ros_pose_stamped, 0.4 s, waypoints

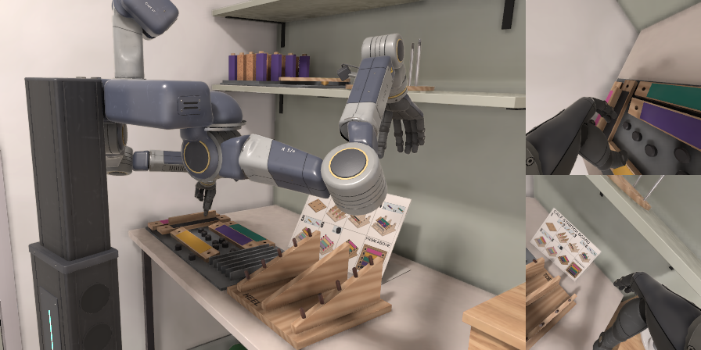R 429 -426 453, 0 0 -100, 100 0 0, 96, tips 15 -12 123, 21 106 124, 4 106 125, -13 107 122, -28 104 102. L 561 352 121, -9 15 -98, -71 -71 -4, 61, tips 15 -9 124, 23 -85 126, 6 -85 125, -10 -40 66, -21 -39 60. Base. Camera -504 -848 604, 74 64 -21, 66 -75 2
right_pose: {position: {x: 0.4294, y: -0.4259, z: 0.4527}, orientation: {x: -0.707, y: -0.707, z: 0.000, w: 0.001}}
right_gripper: {position: 0.0960}
right_thumb: {thumb_x: 0.0149, thumb_y: -0.0120, thumb_z: 0.1231}
right_index: {index_x: 0.0211, index_y: 0.1056, index_z: 0.1242}
right_middle: {middle_x: 0.0039, middle_y: 0.1063, middle_z: 0.1253}
right_ring: {ring_x: -0.0126, ring_y: 0.1067, ring_z: 0.1216}
right_little: {little_x: -0.0281, little_y: 0.1044, little_z: 0.1022}
left_pose: {position: {x: 0.5614, y: 0.3524, z: 0.1205}, orientation: {x: -0.920, y: 0.380, z: 0.073, w: 0.053}}
left_gripper: {position: 0.0611}
left_thumb: {thumb_x: 0.0146, thumb_y: -0.0089, thumb_z: 0.1239}
left_index: {index_x: 0.0235, index_y: -0.0848, index_z: 0.1256}
left_middle: {middle_x: 0.0063, middle_y: -0.0851, middle_z: 0.1253}
left_ring: {ring_x: -0.0098, ring_y: -0.0404, ring_z: 0.0662}
left_little: {little_x: -0.0214, little_y: -0.0389, little_z: 0.0596}
base: {forward: 0.0000, left: 0.0000, turn_left: 0.000}

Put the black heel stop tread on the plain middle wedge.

right_pose: {position: {x: 0.4296, y: -0.4257, z: 0.4530}, orientation: {x: -0.707, y: -0.707, z: 0.000, w: 0.002}}
left_pose: {position: {x: 0.5965, y: 0.4594, z: 0.0914}, orientation: {x: -0.988, y: 0.137, z: 0.067, w: 0.035}}
left_gripper: {position: 0.0608}
left_thumb: {thumb_x: 0.0150, thumb_y: -0.0097, thumb_z: 0.1241}
left_index: {index_x: 0.0233, index_y: -0.0847, index_z: 0.1258}
left_middle: {middle_x: 0.0063, middle_y: -0.0851, middle_z: 0.1252}
left_ring: {ring_x: -0.0098, ring_y: -0.0406, ring_z: 0.0661}
left_little: {little_x: -0.0212, little_y: -0.0389, little_z: 0.0596}
base: {forward: 0.0002, left: -0.0001, turn_left: 0.000}
